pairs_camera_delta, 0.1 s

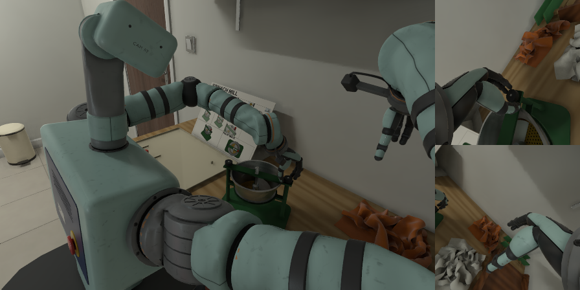R 323 2 468, -1 87 50, 75 -32 57, 81, tips 13 -10 103, 18 89 104, 3 89 105. L 213 98 750, -1 87 49, -91 20 -37, 33, tips 13 -16 104, 18 -62 106, 3 -62 105. Base. Camera 629, 0 -87 -50

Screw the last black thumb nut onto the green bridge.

R: position x=-1 y=-1 z=+1 rotation rx=+0.0 ry=+0.0 rz=+0.0 | L: position x=+0 y=-1 z=+1 rotation rx=+0.5 ry=-0.8 rz=-0.4 grip=+1 thumb thumb_x=+0 thumb_y=+0 thumb_z=+0 index index_x=+0 index_y=+0 index_z=+0 middle middle_x=+0 middle_y=-1 middle_z=-1 | base forward=+0 left=+0 turn_left=+0.0
